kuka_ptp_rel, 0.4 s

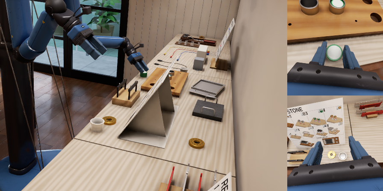R joints 24 0 140 21 -94 162, 497 -313 322, 77 6 -64, 7 -100 0, 70. L joints 45 2 85 48 -67 106, 503 420 46, 73 -23 -64, -31 -95 -1, 44. Torso joints 801. Base. Camera 905 -1293 603, -20 90 -38, 96 26 10

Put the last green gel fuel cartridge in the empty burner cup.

R: PTP_REL {A1 -0.10, A2 0.03, A3 -0.05, A4 -0.09, A5 0.02, A6 0.04}
L: PTP_REL {A1 -0.73, A2 1.23, A3 5.47, A4 -2.59, A5 -3.07, A6 6.86}
L: GRIP(33.7)
